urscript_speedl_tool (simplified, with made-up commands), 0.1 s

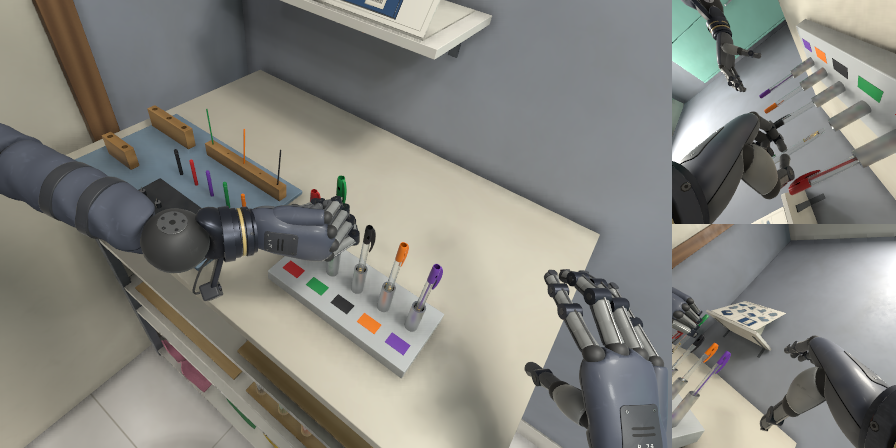R 257 373 216, -6 42 90, -3 -91 42, 96, tips 15 -12 123, 21 106 124, 4 106 125, -13 107 122, -28 104 102. L 41 393 400, 56 11 82, -83 0 56, 0, tips 18 -35 106, 19 -54 108, 7 -44 65, -10 -41 58, -22 -41 53. Base. Camera 553, 6 72 69, 100 -8 0

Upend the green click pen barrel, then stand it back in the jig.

right: speedl(in_tool([0.000, 0.000, 0.000, 0.00, 0.00, 0.00]), a=5)
right: rq_move(0)
right: set_thumb([0.000, 0.000, 0.000])
right: set_index([0.000, 0.000, 0.000])
right: set_middle([0.000, 0.000, 0.000])
right: set_ring([0.000, 0.000, 0.000])
right: set_little([0.000, 0.000, 0.000])
left: speedl(in_tool([0.000, 0.000, 0.000, 0.00, 0.00, 0.00]), a=5)
left: rq_move(254)
left: set_thumb([0.000, 0.000, 0.000])
left: set_index([0.000, 0.000, 0.000])
left: set_middle([0.000, 0.000, 0.000])
left: set_ring([0.000, 0.000, 0.000])
left: set_little([0.000, 0.000, 0.000])
set_base([0.000, 0.000, 0.00])
